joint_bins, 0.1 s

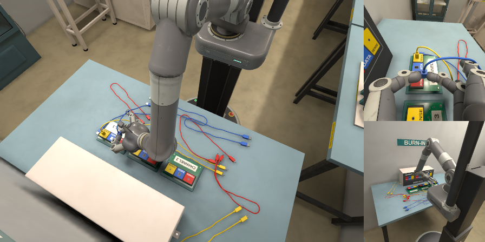R joints 7 59 6 100 -97 74 -135, 566 -242 88, -8 -81 -58, -100 9 2, 10, tips 0 -19 158, 30 94 177, 0 14 160, -30 94 176. Torso joints 901. Base. Camera 778 136 839, -44 -20 -87, -43 90 1

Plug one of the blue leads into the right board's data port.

130 129 127 126 128 126 127 0 128 129 128 128 129 127 128 126 127 128 129 128 128 128 128 128
